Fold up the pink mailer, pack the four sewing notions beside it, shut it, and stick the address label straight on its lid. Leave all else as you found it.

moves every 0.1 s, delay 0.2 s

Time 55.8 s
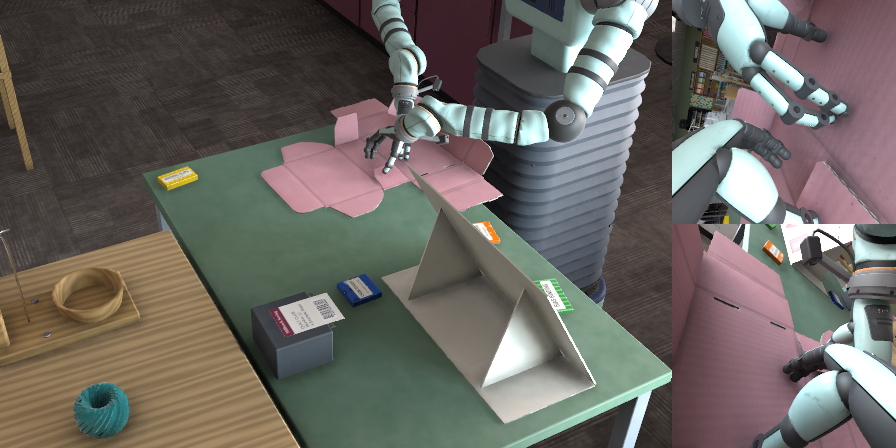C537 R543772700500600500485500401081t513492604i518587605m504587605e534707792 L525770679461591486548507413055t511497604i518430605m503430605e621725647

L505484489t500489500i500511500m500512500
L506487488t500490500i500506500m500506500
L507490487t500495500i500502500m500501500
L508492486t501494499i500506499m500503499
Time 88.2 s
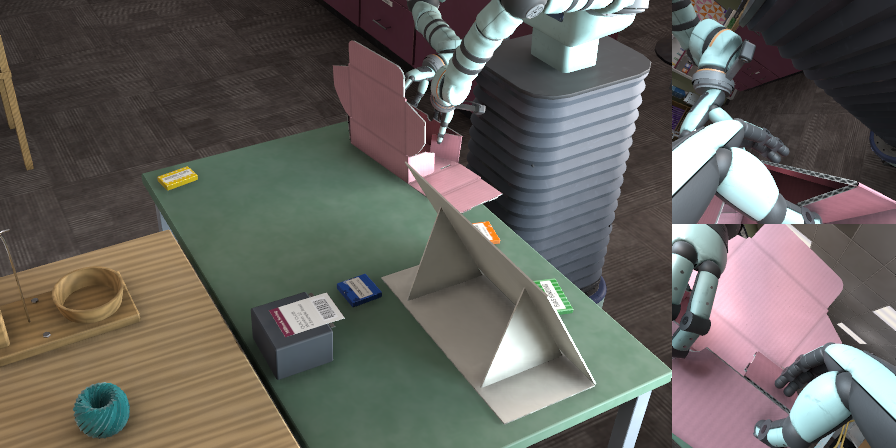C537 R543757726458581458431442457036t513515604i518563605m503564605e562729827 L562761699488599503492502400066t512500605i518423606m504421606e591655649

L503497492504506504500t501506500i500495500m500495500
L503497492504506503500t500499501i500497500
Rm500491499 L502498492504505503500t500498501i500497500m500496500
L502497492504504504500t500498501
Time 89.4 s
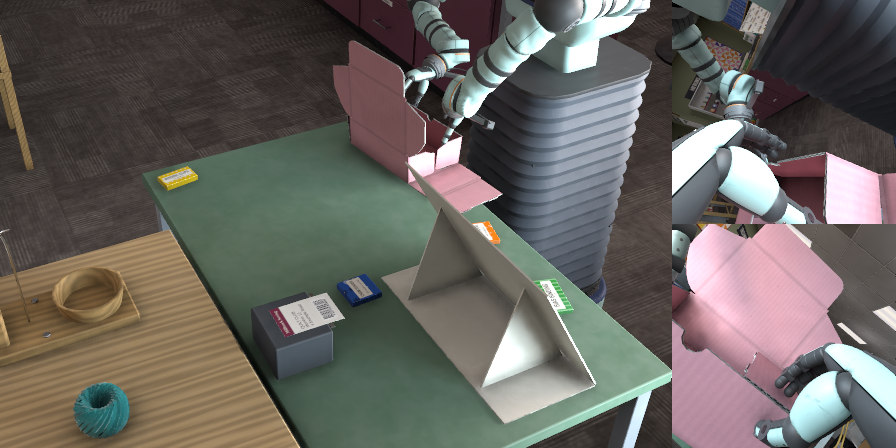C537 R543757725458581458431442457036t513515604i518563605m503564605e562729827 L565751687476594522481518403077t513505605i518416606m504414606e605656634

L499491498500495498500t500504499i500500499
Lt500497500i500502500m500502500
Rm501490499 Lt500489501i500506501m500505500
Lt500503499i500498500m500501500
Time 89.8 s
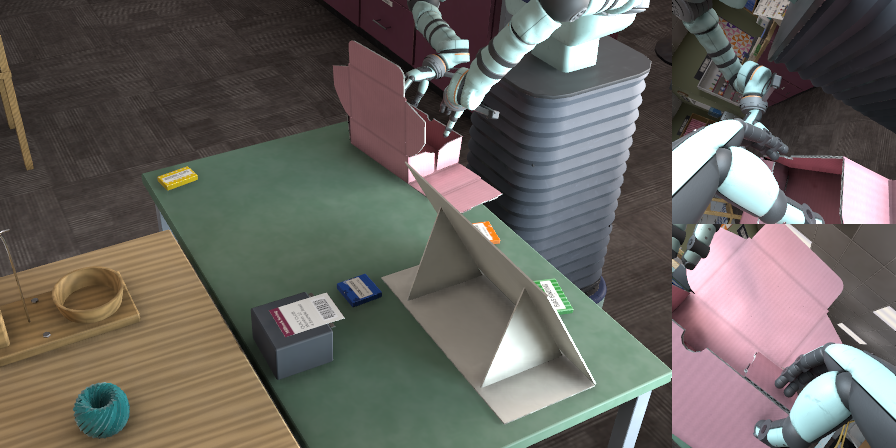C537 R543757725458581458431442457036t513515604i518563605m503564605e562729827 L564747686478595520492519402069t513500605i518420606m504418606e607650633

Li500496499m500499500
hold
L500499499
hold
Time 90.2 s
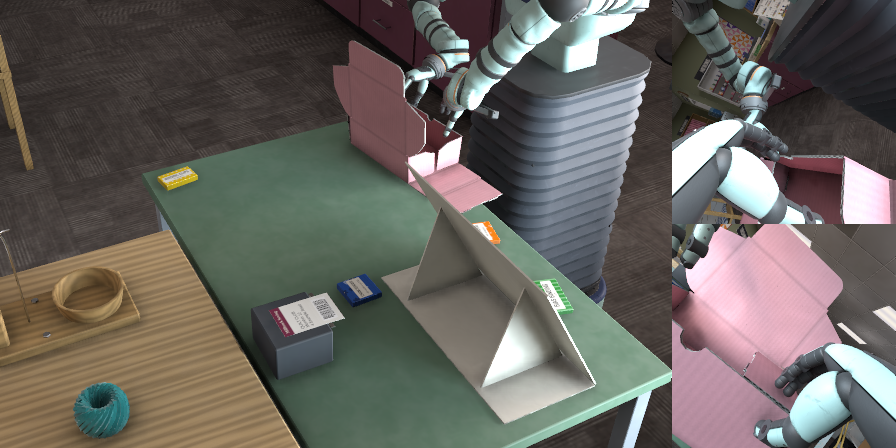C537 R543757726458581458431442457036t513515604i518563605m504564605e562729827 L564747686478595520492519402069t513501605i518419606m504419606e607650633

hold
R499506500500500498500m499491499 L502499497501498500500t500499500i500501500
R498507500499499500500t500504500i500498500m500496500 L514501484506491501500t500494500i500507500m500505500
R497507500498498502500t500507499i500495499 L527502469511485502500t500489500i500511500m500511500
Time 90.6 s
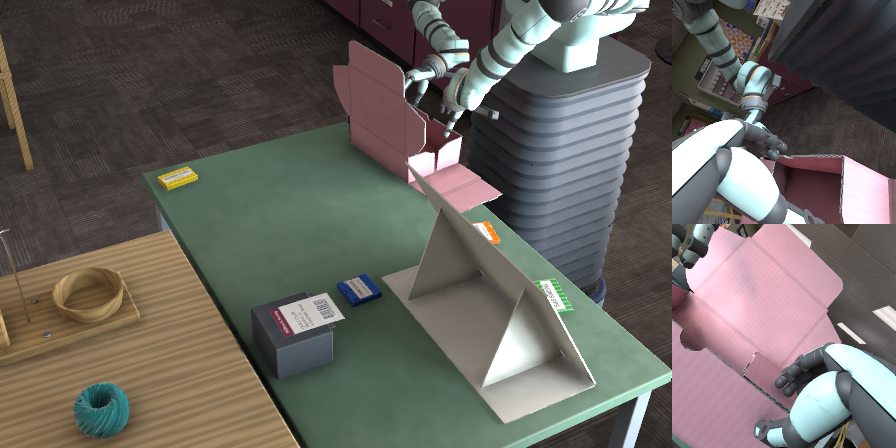C537 R543757726458580458431442457036t513515604i518563605m504564605e562729827 L564747685477595521493520402072t513503604i518418605m504418606e608651633

R497507500499498501500m500498500 L533503461513482503500t500493501i500504501m500502500
L534504461514481503500t500499500i500501500m500501500
Ri500499500 L533504462514480503500t500497500i500503500m500504500e568523477
L532504463514480503500t500492500i500506500m500505500
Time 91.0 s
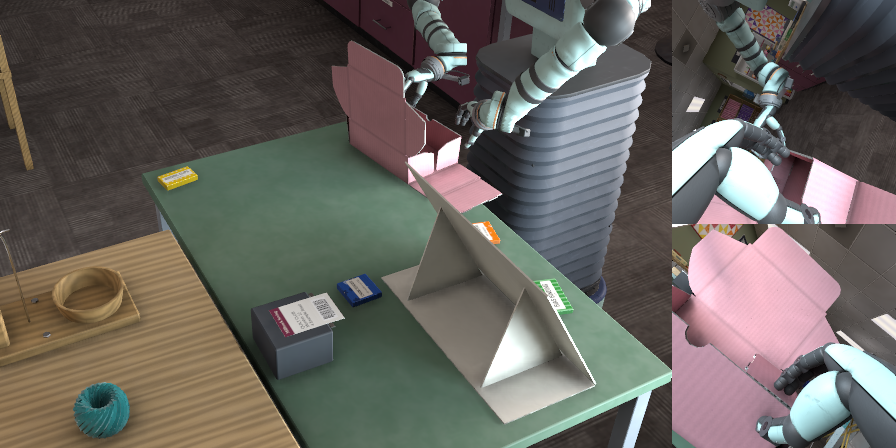C537 R542757726457578455435438456032t513519604i518560605m504566605e562728829 L577748670467589531516537409058t513495605i518425606m504424606e633659617

R498504500 L531506464514481503500t500501500i500500499m500501500
L529509466514481503500t500499500i500501500m500502500
L524517471515481503500t500489499i500508500m500506499
L520524475514481503500t500501499i500501500m500502499
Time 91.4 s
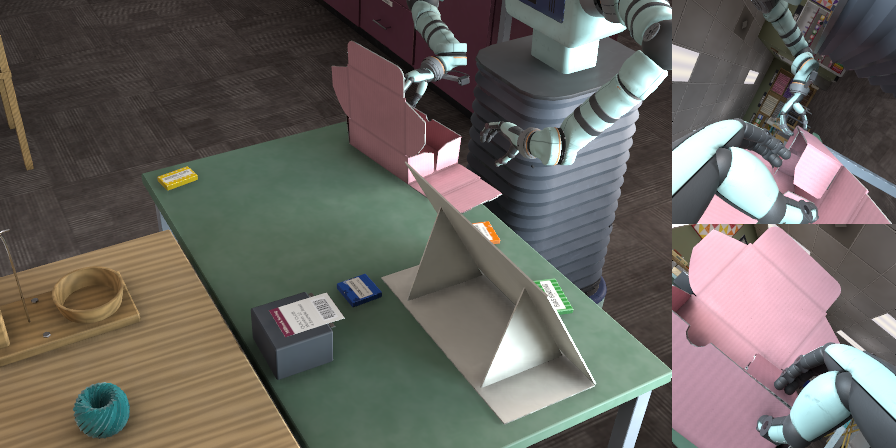C537 R542758725457578455434439456032t513519604i518561605m504566605e561729828 L591751654453580537539556427052t513492605i518428605m504428606e656667613

L517529479513481503500t500503500
L514533481513480503500t500506500m500498500
L510538484513482504500e498546507
L507543488512485505500e493553511
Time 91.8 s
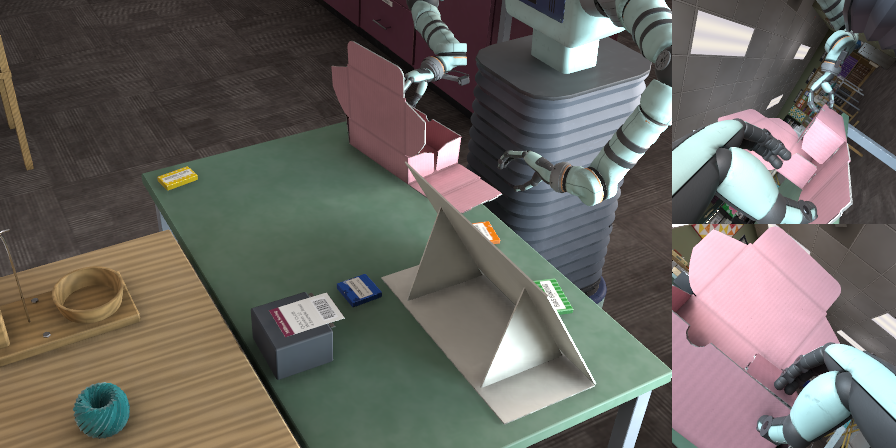C537 R542758725457578455434439456032t513519604i518561605m504566605e561729828 L599763644439570537554571455049t513491605i518430605m504430605e662681614

L500547494509490506500e489559517
L493546502505496506500e486559522
L486528512502499504500e487537517
L482508519
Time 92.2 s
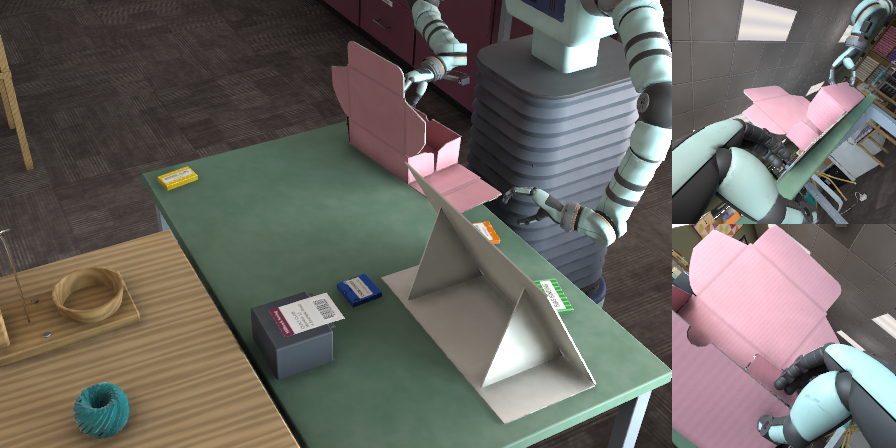C537 R542758725457578455434439456031t513519604i518561605m504566605e562728828 L599782640428558537552581473050t513492605i518429605m504430605e657706621

L480499521
L482496520t500502500i500498500m500497500
L489484513
L495472506t500502500i500498500m500497500
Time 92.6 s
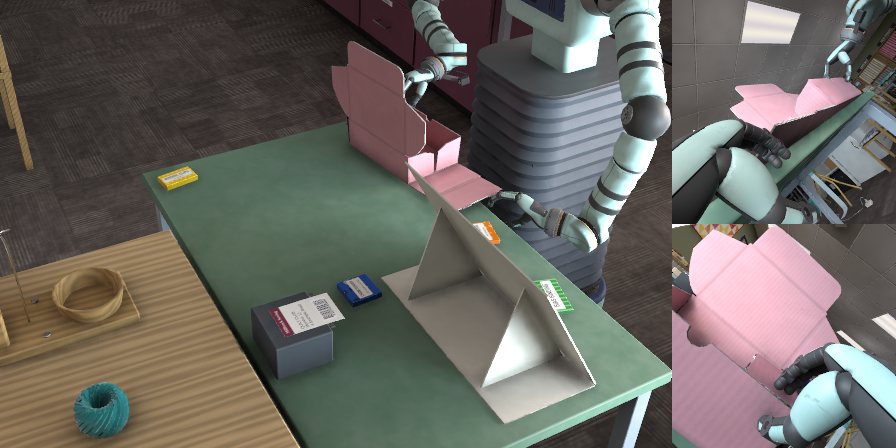C537 R542758725457578455434439456031t513519604i518561605m504566605e562728828 L592784647427557537551582474050t513492605i518429605m504430605e654709623

L497468503499505499500t500506500i500494500m500492500
L495468503498510497500t500503500i500497500m499495500e494467487
L493470504498514496500t500507500i500493500m499490500
L491473506497516495500t500503500i500497500m500493500
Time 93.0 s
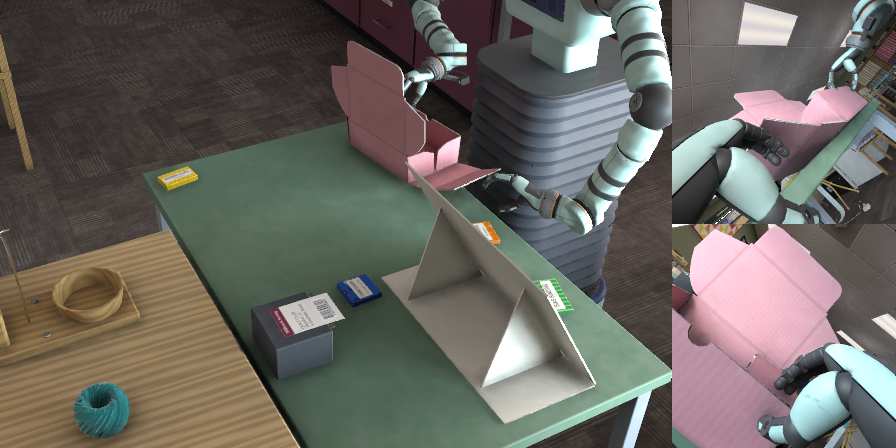C537 R542758725457578455434439456031t513519604i518561605m504567605e562728828 L590773650430559539551581470059t513496605i518425605m504424605e655701619

L490475507497517495500t500508500i500493500m500488499
L489476508497517496500t500504500i500497500m500493499
L485477511498517498500t500505500i500495500m500491499
L483478515500515499500
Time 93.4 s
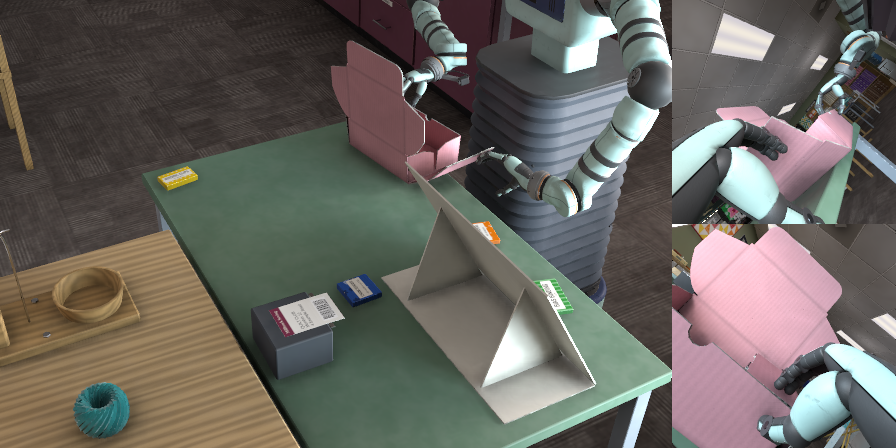C537 R542758725457578455434439456031t513519604i518561605m504566605e562728828 L587762653444566551548575455075t513504605i518418605m503415605e650687615

L482482518500510499500
L483486521499505499500m501498500e484490502
L484487522498503499500m501500500
L484488522498502499500t500502500i500499500m501499500
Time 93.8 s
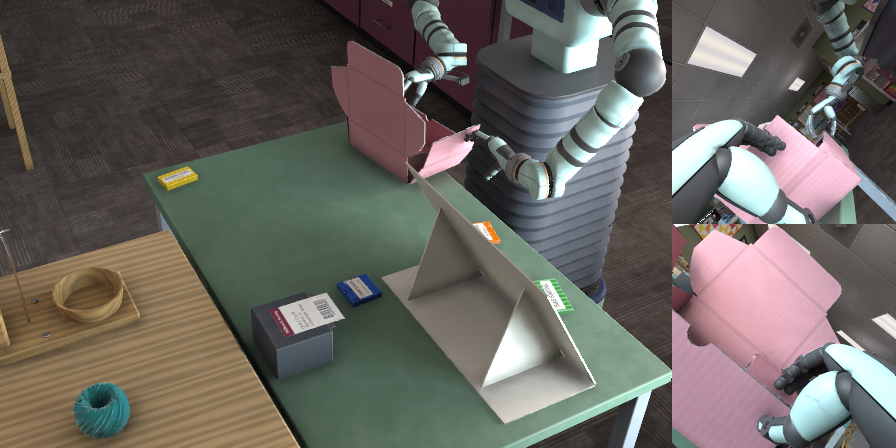C537 R542758725457578455434439456031t513519604i518561605m504566605e562728828 L579754661456568559540573445081t513506604i518414605m503409605e641679615

L484493522498501498500m500499500
L485497522497501497500m500499500
L485499521496500497500m500501500
L486500519496500498500i500499500m500502500
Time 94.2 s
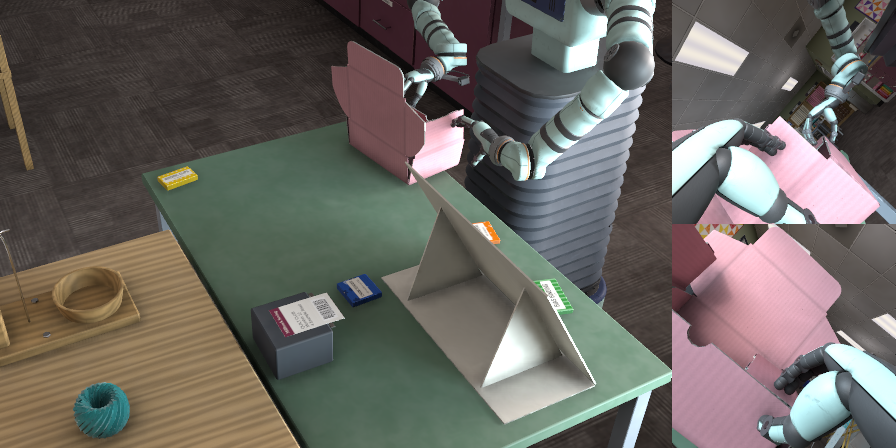C537 R542758725457578455434439456031t513519604i518561605m504566605e562728828 L573751671460571557541570442081t513508604i518414605m504410605e636677616

L492500512
L497499505
Lm500499501
hold
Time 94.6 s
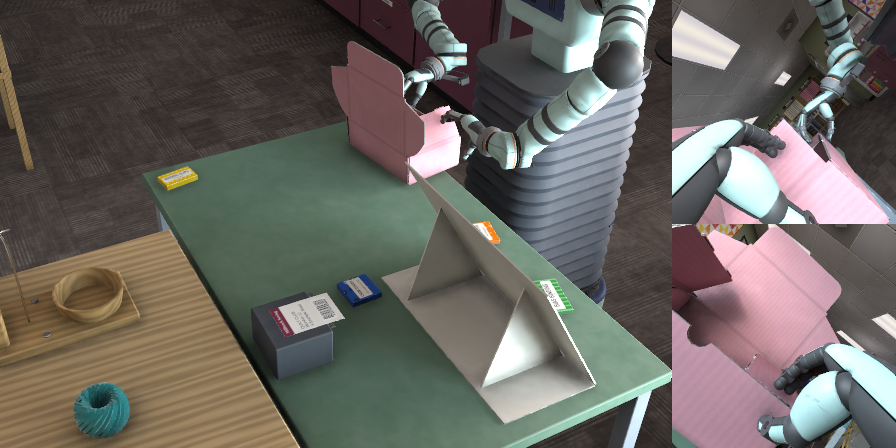C537 R542758725457578455434439456031t513519604i518561605m504566605e562728828 L569751675461574555543567440081t513508604i518413605m504413605e632677617

L499499502t500495500i500503500m500503500
R498505501 L495501507498499499500t500493501i500505501m500504500
R498506501 L491504512496498499500t500494500i500505500m500504500
R498507501 L489505514496498499500t500495500i500505500m500505500
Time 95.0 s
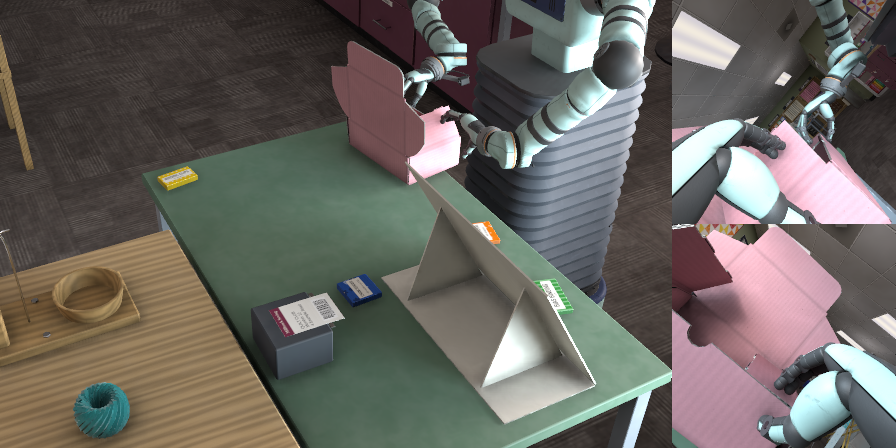C537 R542758725457578455434439456031t513519604i518561605m504566605e562728828 L569751676461574555543567440078t513505604i518415605m504415605e632677617

R498506501500501498500 L489505513495498499500t500496500m500505500e489503504
L491505510492498497500i500501500m500501500e490497503
L493505507489499494500t500490500i500505500m500503500e493494502
L494505506488499493500t500484500i500510501m500505500e493493502
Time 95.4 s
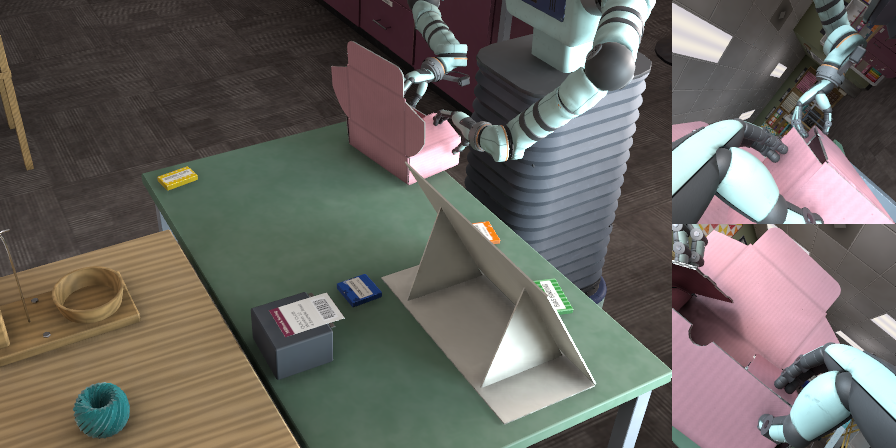C537 R543758725457578455435438457032t513520604i518562605m504568605e562728828 L564754682461580546546560435065t513499605i518421605m504422605e628678619

L494505505488498494500t500489500i500507500e493494502
L495505503489499494500t500506500i499500500m499501501e494495502
L496506502490499495500i499500499m499500500e496499502
L496506501490499496500e498502501
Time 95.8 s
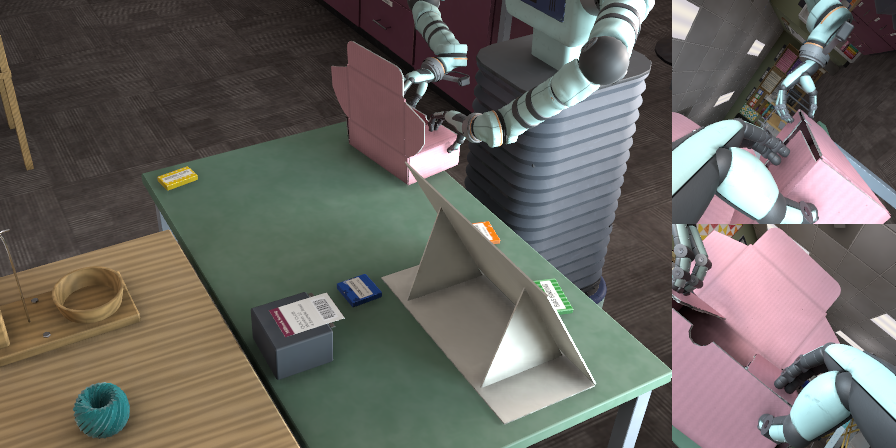C537 R543758725457578455435438457032t513521604i518562605m504568605e562729828 L563757683467589533552546428053t513491605i518426606m504426605e626676619

L496506500490499496500t500499500i500501500m500503500e500505500
L496506499490499496500i500502500m500501500
L497507499489499496500t500493500i500505500m500502500
L497507499488499495500e506517500
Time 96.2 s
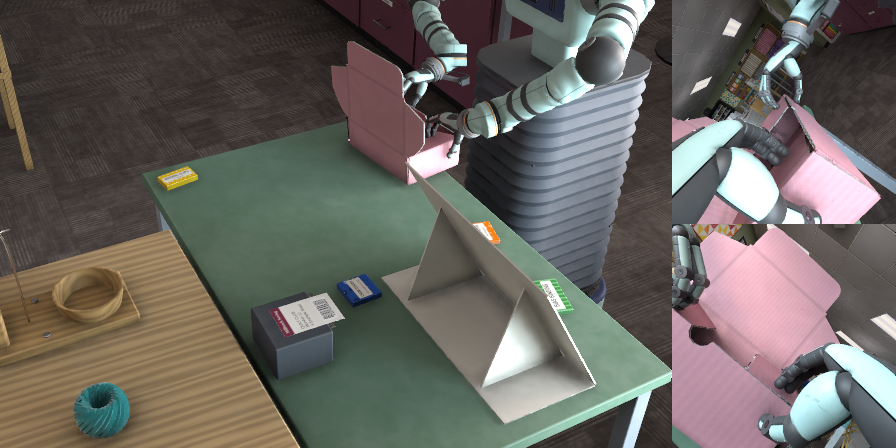C537 R543758725457578454435438457032t513521604i518562605m504568605e562729828 L561760683474595517556529422057t513495605i518426605m503426605e625678620

L498507498488499495500t500494500i500505501m500503500
L497508497488499496500t500495500i500506501m500504500
L497508497489500497500t500495500i500506500m500504500
L497508497490500497500i500506500m500504500
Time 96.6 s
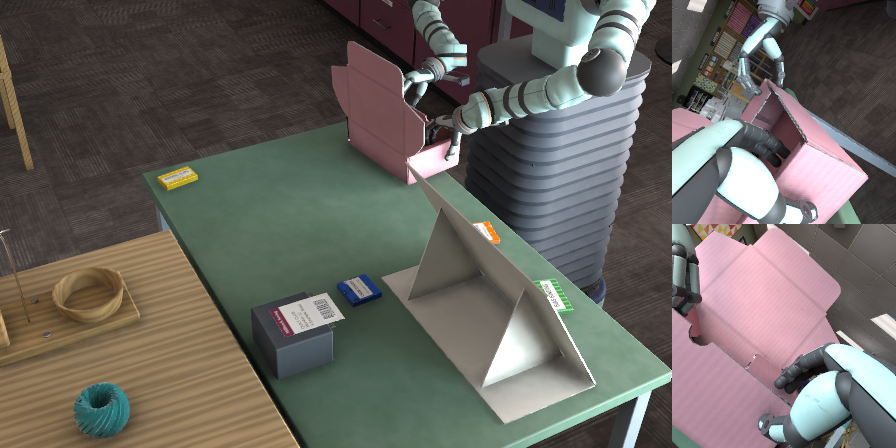C537 R543758725457578454435438457032t513521604i518562605m504568605e562728828 L561763682480598501558513420048t513489605i518429605m503428605e626683620

L497508498490500497500t500495499i500506499m500504499
L499507499491500496500i500506499m500504499
L500506499492500496500t500495499i500506499m500504500
L500506499493500495500m500503500
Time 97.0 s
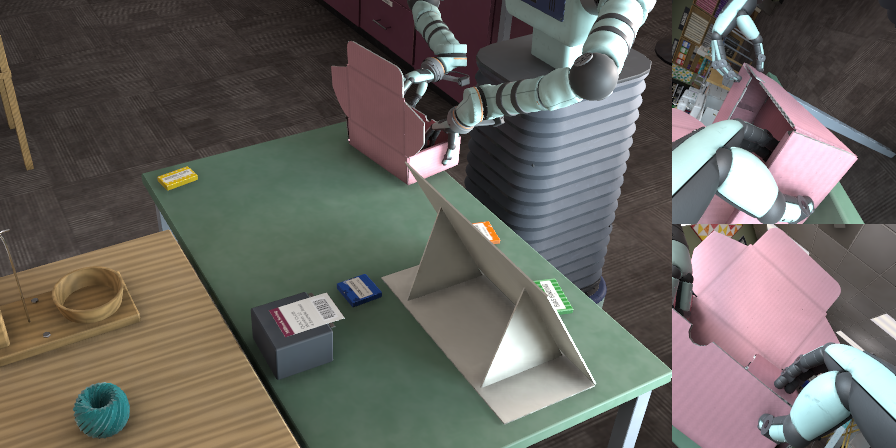C537 R543758725457578454435438457032t513521604i518562605m504568605e562728828 L560767680484598487558498419038t513484604i518435605m503433605e624686622

L500505499494499495500t500496499i500505500m500503500
L500504499495498497500t500496500m500503500
L500503499497497498500
L500503499498497500500
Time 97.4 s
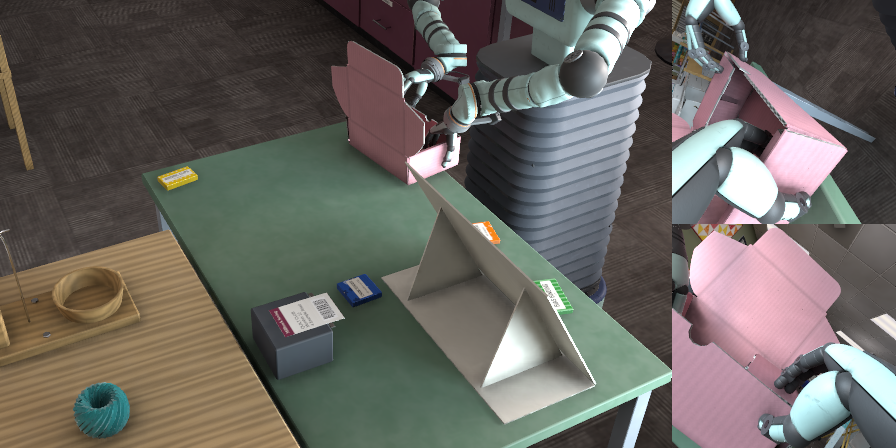C537 R542758725457578454435438457032t513521604i518562605m504568605e562728828 L561769679491597477558487420030t513481603i518439605m503437604e619686624

Lt501498500
L500503499499500501500
L501503499500500502500
L501502498501501503500
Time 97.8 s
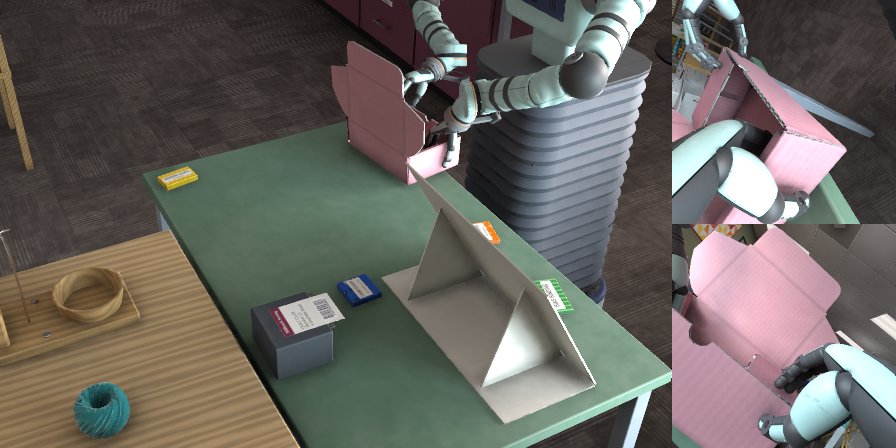C537 R543758725457578454435438457032t513521604i518562605m504568605e562728828 L561769679491597476560486422030t512480604i518438605m503438605e619686624

L502501497502501505500
L502501497503501506500
L503500497504501505500i499505500
L503499496505502506500i500504500
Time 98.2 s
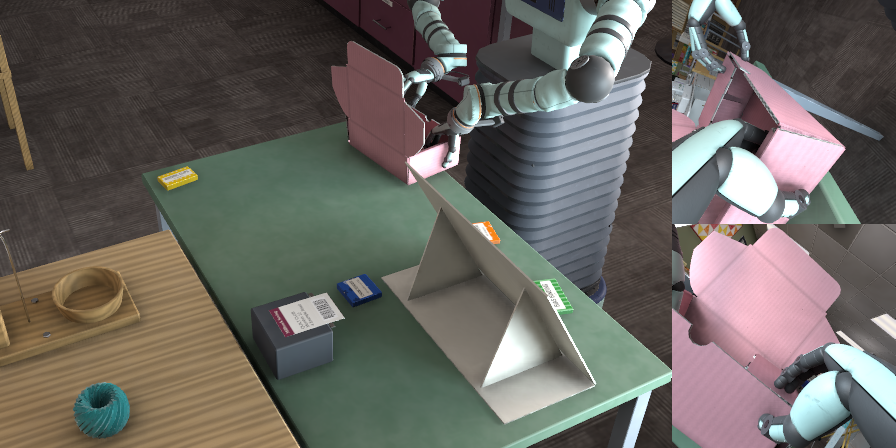C537 R542758726457578454435438457032t513521604i518562605m504568605e562728828 L561769679484597480560493420028t513479604i518438605m503438605e624689622

L503499496506503507500t500499500
L503499496506503506500t500498500i500506499
L502499497506502506500t500494499i499510498m500505499
L503499497506502507500t500494498m500506499
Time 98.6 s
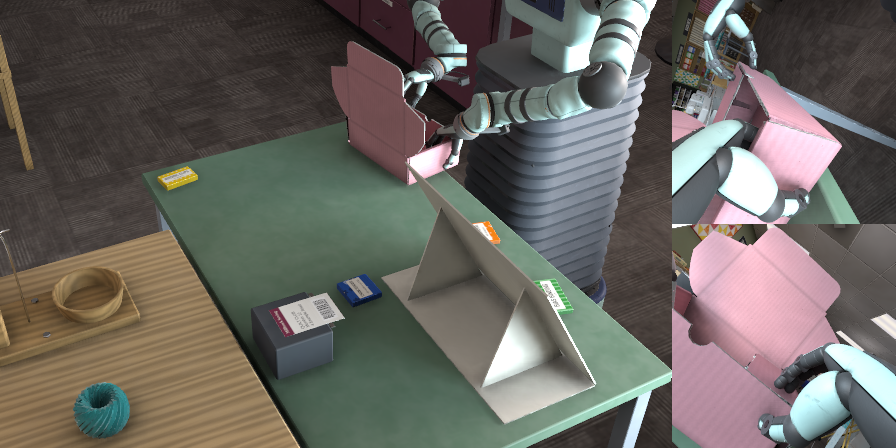C537 R542758725457578454435438457032t513521604i518562605m505568605e562728828 L562769678476596487557504418028t513478604i518437606m503437605e629690621

L503498496507503507500t500494498i500511498
L503499496507503507500t500495499i500511498m500506499
L503499496506502507500t500495499i500512498
L503499496506503507500t500494499i499513497m501507498
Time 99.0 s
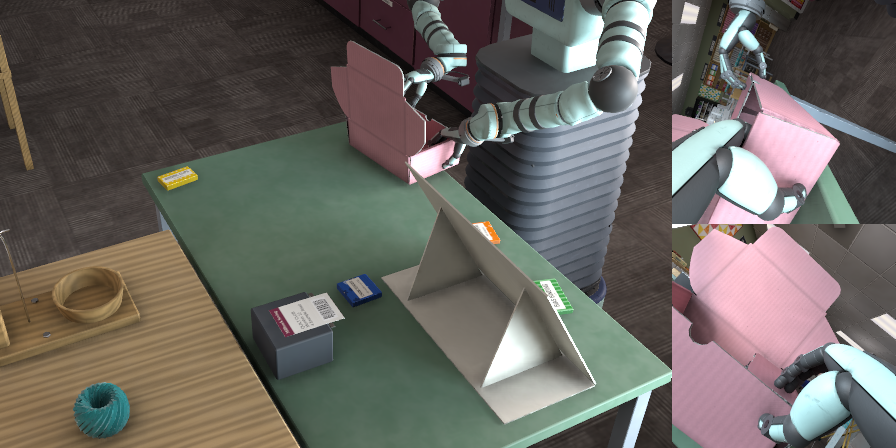C537 R542758725457578454435438456032t513521603i518562605m505568605e562728828 L562769678465594499553519417023t513473603i518438606m503438605e635692619

L503498496506503506500i499514497
L503498497504501504500t500493498i499515496m501508497
hold
Lt501491497i500515496
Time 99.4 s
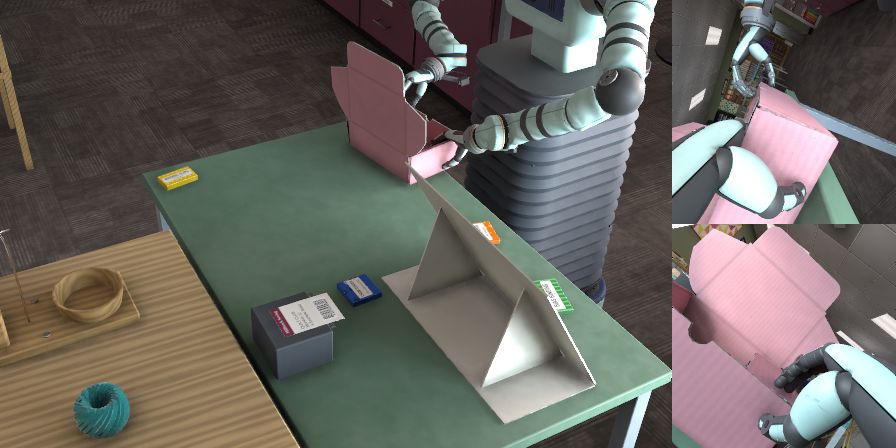C537 R542758725457578454435438456032t513521603i518562605m505568605e562728828 L562769677459591507548528417021t514472603i518438606m504439606e637692619

Lt501490497i500516496m500508498
L501498499500500499500t500492497i500512497m500506498
L498496502496498493500t500497499i499504499m500502499
L495493505491496487500t500501500i499499500m500499500
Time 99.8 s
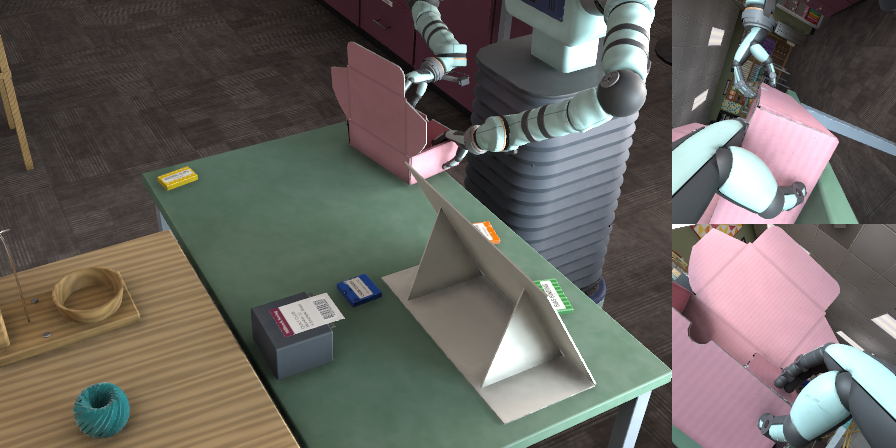C537 R542758725457578454435438456032t513521603i518562605m505568605e562728828 L562769677458591507549528417021t514472603i518439606m504439605e638693619

L493491508489495484500t500501500i499498500m500498500
L493492509489495484500t500501500i500497500m500497500
L496494506493496489500t500499499i500497500m500497500
L498496503t500502500i500495500m500495500
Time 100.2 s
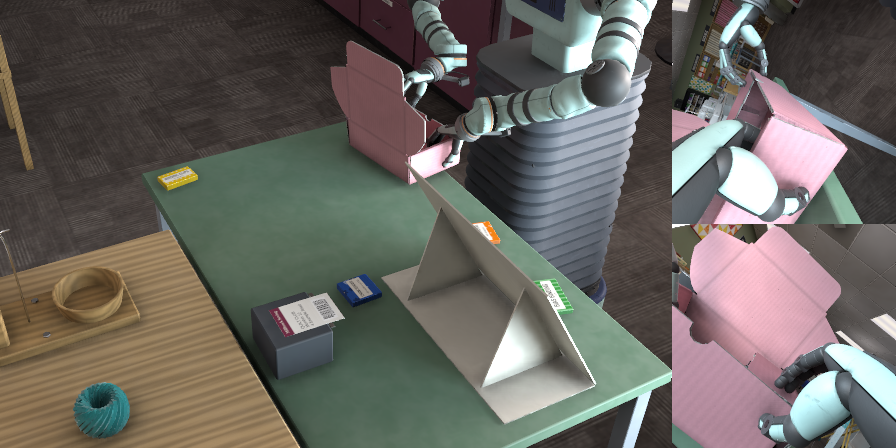C537 R542758725457578454435438457032t513521603i518563605m504568605e562728828 L561767679480597490558504419030t514479604i517436606m504437605e626686621

Lt499504500m500495500
Lt499497500i500503500m500501500
L501500499t500484497i500513498m500507499
L502502497499500499500t502474493i500520496m500511498
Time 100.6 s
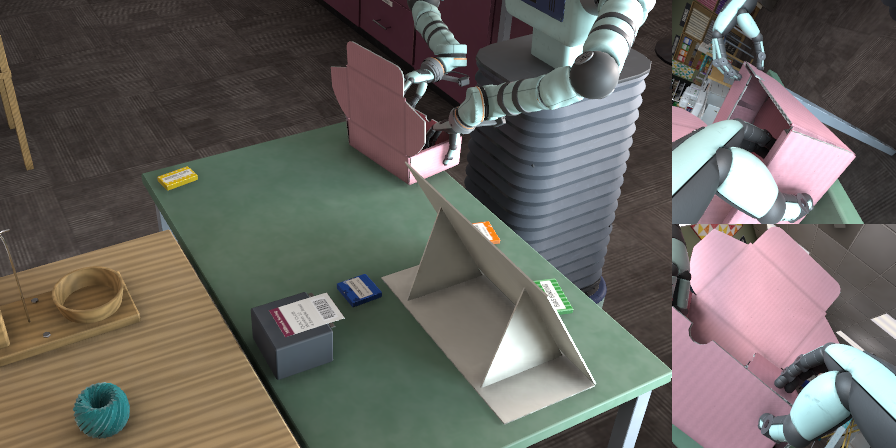C537 R542758725457578454435438456032t513521603i518562605m505569605e562728828 L561767679483598488560500420039t513484604i517431606m504432605e624685621

L502503498498500499500t503472490i500519495m500510497
L501502500t503476491i500514496m500508498
L501503501499500499500t503477491i499514496
L501504501
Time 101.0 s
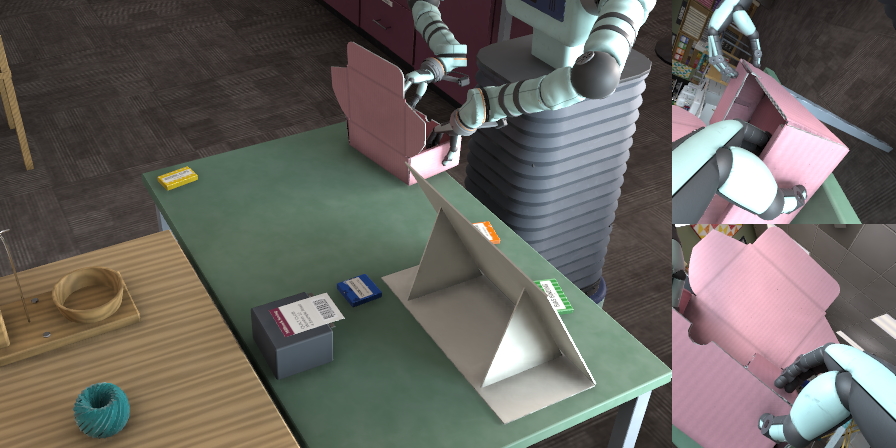C537 R542758725457578454435438456032t513521603i518562605m505569605e562728828 L562768678484598486560498420020t513474603i518442604m504442603e624685621

L501504499502501501500
L502504498505501503500
L503504497507502504500
L503504497507502505500
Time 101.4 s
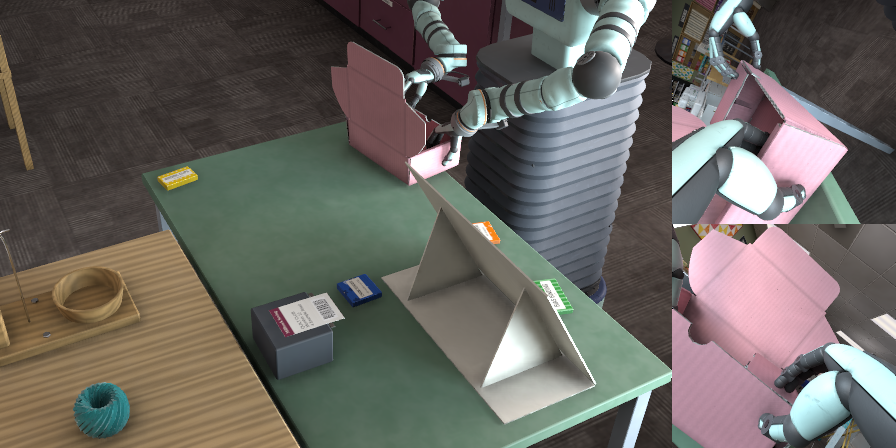C537 R542758725457578454435438456032t513521603i518563605m505569605e562728828 L562768678482598489559502419019t512473603i517441604m504441604e626685621

L503504497506502505500t504481492i500516496m500507498
L503504498506502504500
L502504498506501504500t504484494i500517495m500509497
L502503498506501504500
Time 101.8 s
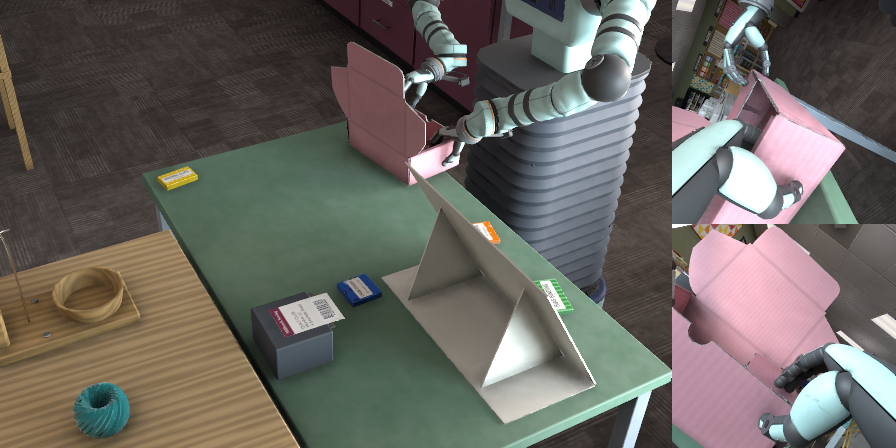C537 R542758725457578454435438456032t513521603i518563605m505569605e562728828 L562768677475597499556513418017t512469602i517440605m503440604e629685619

L502503498506502504500
L502503499506502504500
L502502500t504488496i500516495
Lt504487495i500518494m501510496
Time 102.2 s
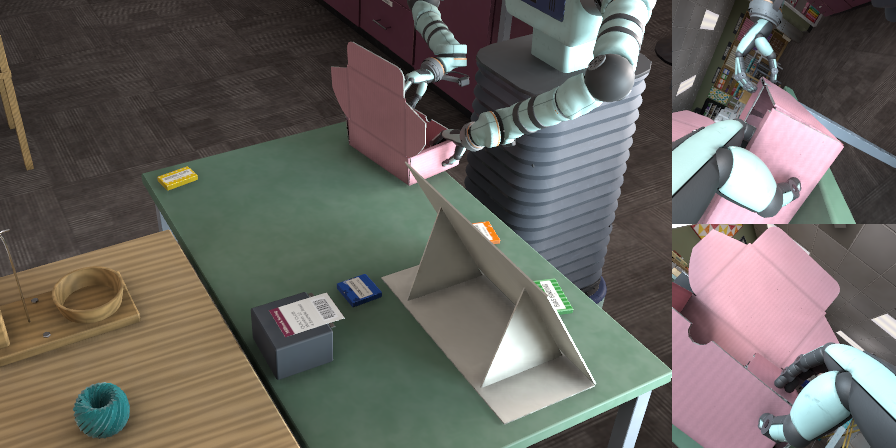C537 R542758725457578454435438456032t513521603i518563605m505569605e562728828 L563768676468594509553526419011t513466601i517442604m503442604e631685619

hold
hold
hold
hold
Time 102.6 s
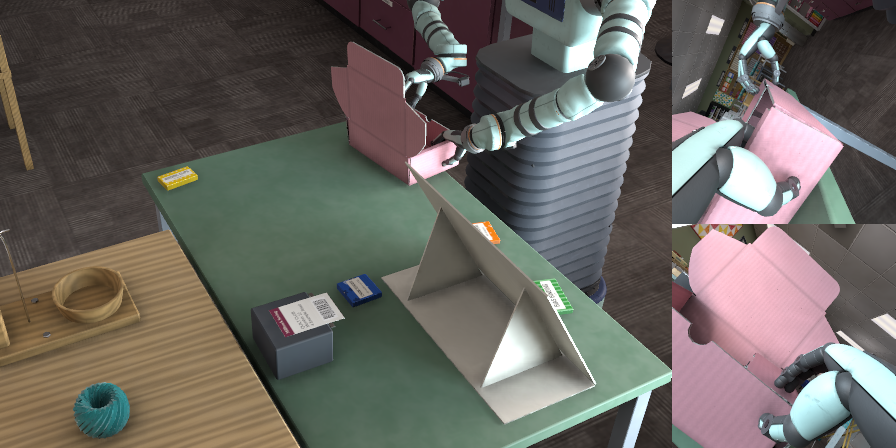C537 R542758725457578454435438456032t513521603i518563605m505569605e562728828 L563768676468594510553526419009t513466601i517444604m504444604e631685619

hold
L499500502500500500500t504489496i500513496m500507498
L498498503498500499500t502495498i500506498m500503499
L497499505495499496500t499500500i500499500m500499500
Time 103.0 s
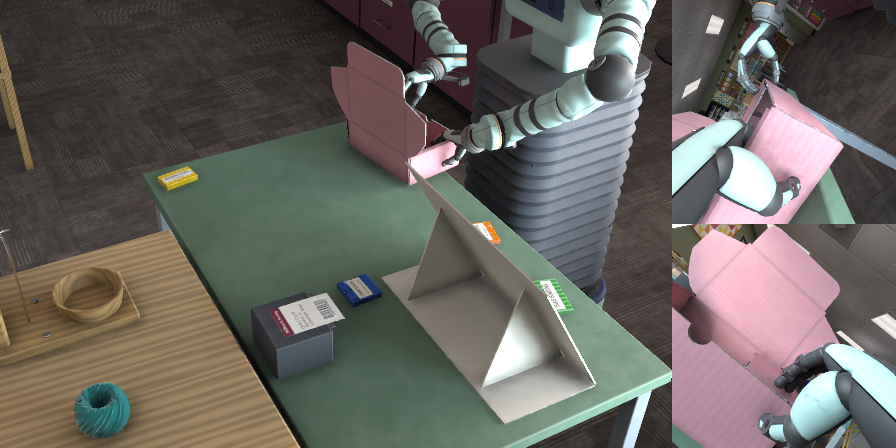C537 R542758725457578454435438456032t513521603i518563605m505569605e562728828 L563768676468594509553526419008t513466601i517445604m504444603e631685619

L496502506492498493500t500501500i500498500m500498500
L496503506488497491500m500498500
L496504505486497490500m500499500
L496504504486497490500t500496499i500501500m500502500
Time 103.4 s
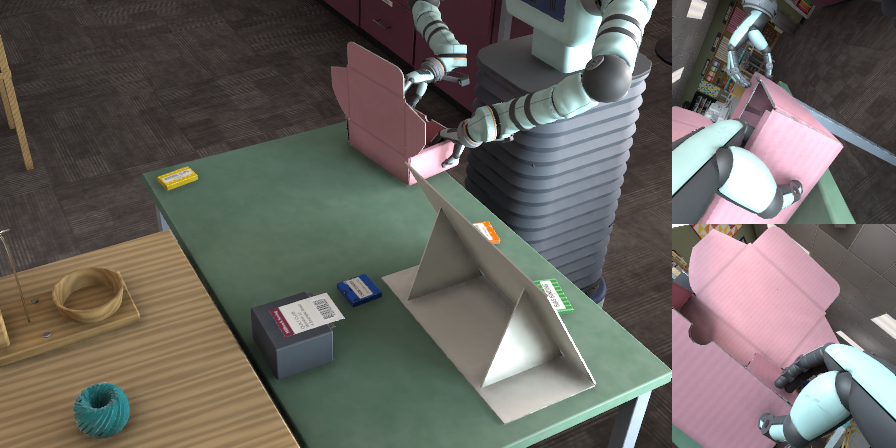C537 R542758725457578455435438456032t513521603i518563605m504569605e562728828 L562769677475597499556514419013t512470602i517445604m504444603e629685619

L496503504487496490500t501506503i501499502m500500502
L498501502491497494500i501501501m500502502
L500499500i501503501m500503502
R499505501 Li500505500m500505500
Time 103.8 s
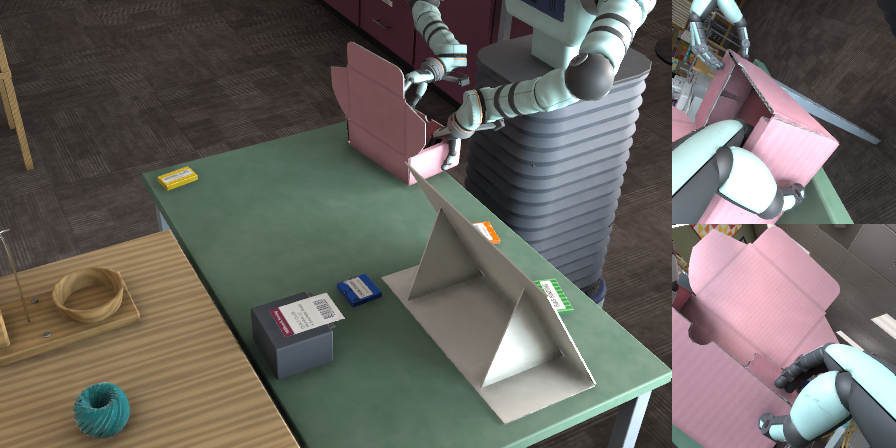C537 R542758725457578454435438456032t513521603i518563605m505569605e562728828 L562771677490597479561489422019t513475604i518444605m504444605e621686623

Li500505500m500506500
L501498500503501502500t500497499i500502499m500502499
L502498499506502504500t501486496i500507497m500504498
L502498497507502506500t502477492i499513495m500507496
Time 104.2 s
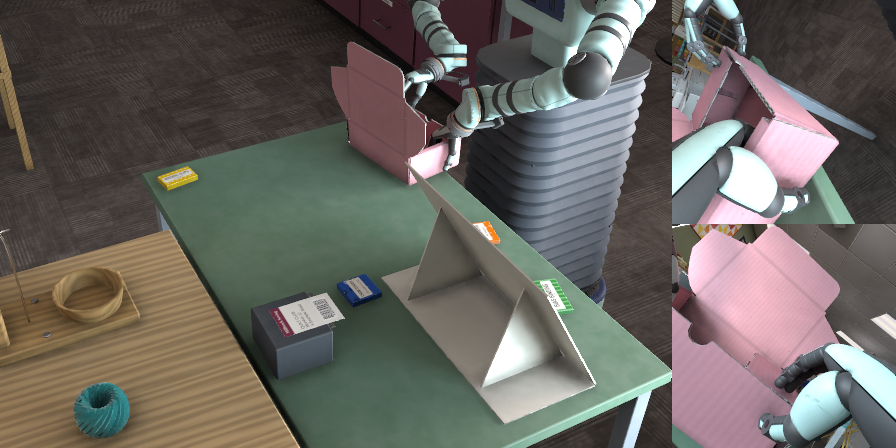C537 R542758725457578454435438457032t513521603i518563605m505569605e562728828 L562771677489597480561491421016t513477605i518448606m504448606e622686623

L502497497508502507500t503474489i499517493m500510496
L503497497509502507500t502478490i499517493m500510496
L502497498510503506500t502480491i499515494
L503497497510503507500t502479490m501508496
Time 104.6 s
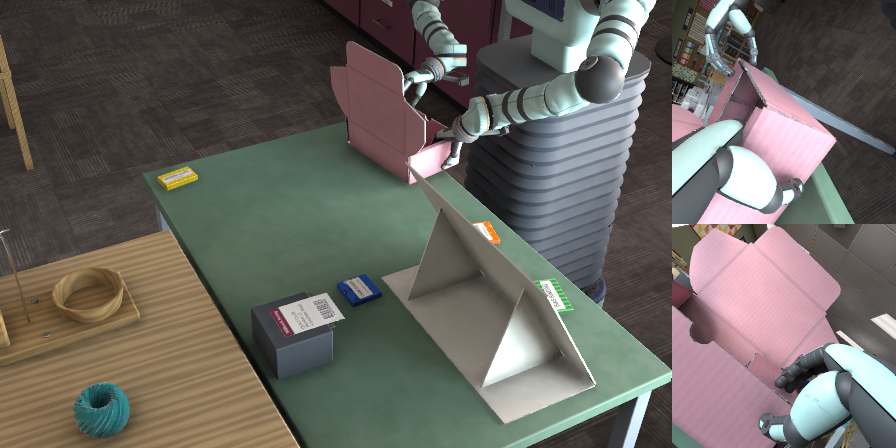C537 R542758725457578454434438457032t513521603i518563605m504569605e562728828 L562770677481598490559504419004t513468603i518451604m503451605e627687621

L503497497509503508500t503477489
L503498497509502507500t503476488i500516493m500509496
L502498497508502506500
hold
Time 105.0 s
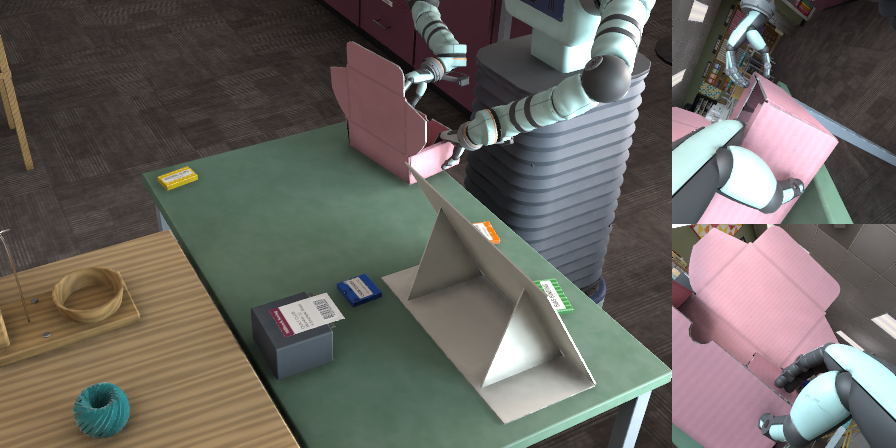C537 R542758725457578454435438456032t513521603i518563605m505569605e562728828 L562770676471596506554521419004t514468603i518452605m504451605e630686619

L503498498503501503500
L503498499m501506497
hold
hold
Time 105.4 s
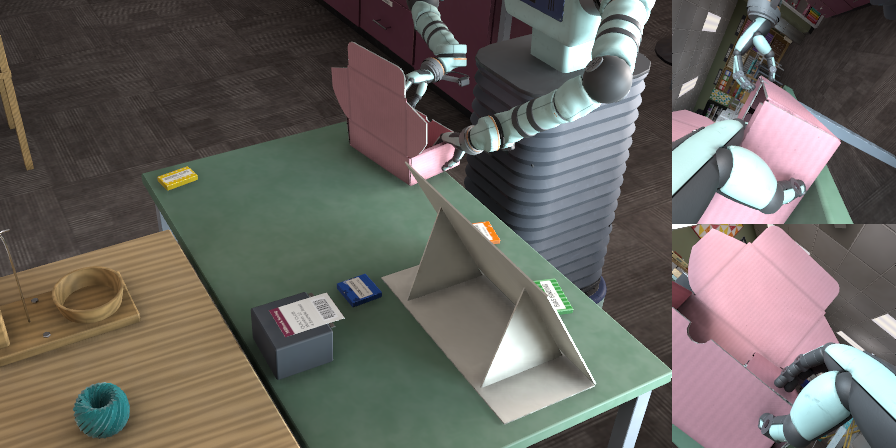C537 R542758725457578454435438456032t513521603i518563605m505569605e562728828 L562770676469595508553525419004t514470604i523454604m503453604e630686619

R498503502
R498501501 L502497499
R496501499500504498500 L496497496503504501500
R495502496500507498500 L489498492503507501500
R493502494500508499500 L482498488502508501500
